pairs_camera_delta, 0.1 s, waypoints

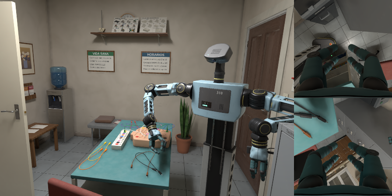R 79 323 1165, 29 78 -55, 84 -49 -26, 24, tips 18 -20 131, 19 20 131, -19 20 131, -19 -20 132. L 501 342 847, 6 99 13, -62 14 -77, 24, tips 19 20 131, 19 -20 131, -19 -20 131, -19 20 131. Base. Camera 693, 2 -98 -19

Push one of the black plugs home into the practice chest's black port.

R: position x=+7 y=+8 z=+14 rotation rx=+7.1 ry=+22.5 rz=-17.8 grip=-1 index index_x=+0 index_y=+0 index_z=+0 ring ring_x=+0 ring_y=-1 ring_z=+0 | L: position x=+0 y=+0 z=+0 rotation rx=-0.2 ry=+0.0 rz=+0.3 index index_x=+0 index_y=+0 index_z=+0 middle middle_x=+0 middle_y=-1 middle_z=+0 ring ring_x=+0 ring_y=+0 ring_z=+0 | base forward=+0 left=+0 turn_left=+0.0
